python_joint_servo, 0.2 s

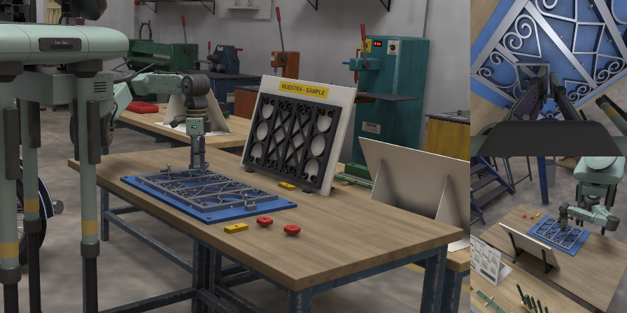R joints -37 103 71 135 -112 -90 -42, 486 -191 924, -1 -7 -100, -85 -52 4, 3. Torso joints 620. Base. Camera -885 -1420 1359, 77 60 -22, 63 -78 4
arm.servo_j([-0.649, 1.793, 1.232, 2.358, -1.962, -1.572, -0.739])
arm.gripper.move(0.003)
torso.move(0.620)
base.move(0.000, 0.000, 0.000)

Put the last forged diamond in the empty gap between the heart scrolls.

arm.servo_j([-0.590, 1.784, 1.250, 2.415, -1.946, -1.528, -0.835])
arm.gripper.move(0.000)
torso.move(0.619)
